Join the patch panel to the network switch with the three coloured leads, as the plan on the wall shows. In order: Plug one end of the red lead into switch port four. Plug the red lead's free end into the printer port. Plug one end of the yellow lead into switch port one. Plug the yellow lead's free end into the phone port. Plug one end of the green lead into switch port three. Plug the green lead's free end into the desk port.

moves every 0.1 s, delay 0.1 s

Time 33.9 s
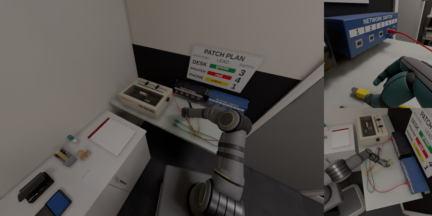C549 R576667395516570570597501478011t513523604i513556605m505537562e570586312

R502512506t500503500i500499500
R501509503t500505500i500496500
R501506501
Rt500504500i500496500
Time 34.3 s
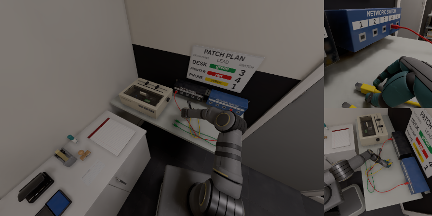C549 R576671398515570570597501478007t513526604i513554605m505537562e569590314

R501501500t500504500i500496500
Rt500504500i500496500
R501501500t500500499i500499500
Rt501505498i501495498m500500499
R500501500t501511496i502490496m500500497
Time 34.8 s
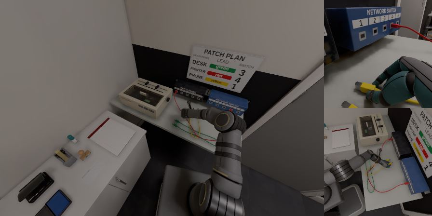C549 R576671398515569570597501478003t513529605i513551606m505537562e569591315

Rt501514495i502488495
Rm500500497
Rm500500497
hold
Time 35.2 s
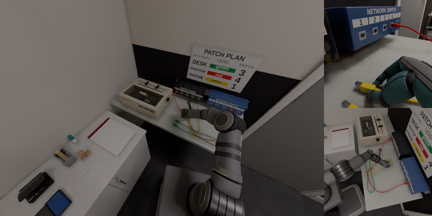C549 R576672398515569570598501478001t513530604i513549605m505537559e569591315

Rm500500497
R501499500
R502493499501501503500
R503485498502502508500m500500498
R505473495504503516500e520477481
R507464494506504523500
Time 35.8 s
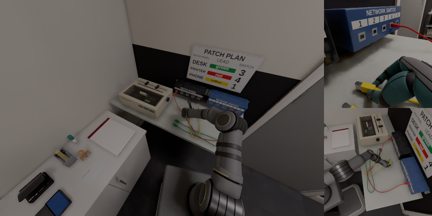C549 R576670397514569571597504477001t513530604i513549605m505537555e570589314

R508460493508505528500t501512496m500501498
R508461494509506531500
R507463494509506532500
R508465493509506532500
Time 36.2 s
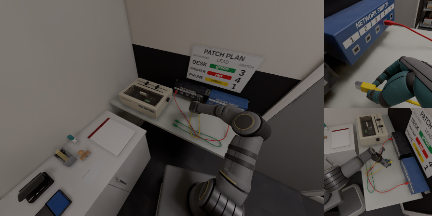C549 R578657396497565576590535473001t513530604i513549605m505538553e579579303

R510470492510506531500
R514477490511506531500
R519486487512506531500e532502461
R523492485512505530500e535510460
